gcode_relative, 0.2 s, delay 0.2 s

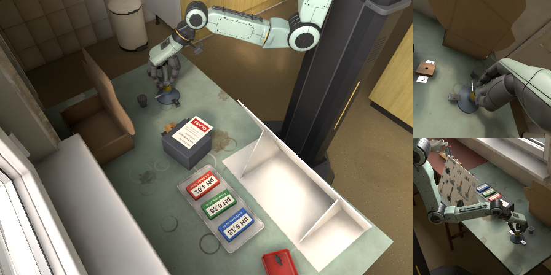R 505 -212 84, 0 0 -100, 95 -31 0, 21, tips 19 36 148, 31 76 150, 7 76 150, -14 51 69. Camera 782 594 855, -29 -52 -80, -87 49 0

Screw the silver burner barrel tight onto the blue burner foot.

G91 G1 X0.0 Y0.0 Z0.0 A-0.3 B0.2 C-12.5 S5.7
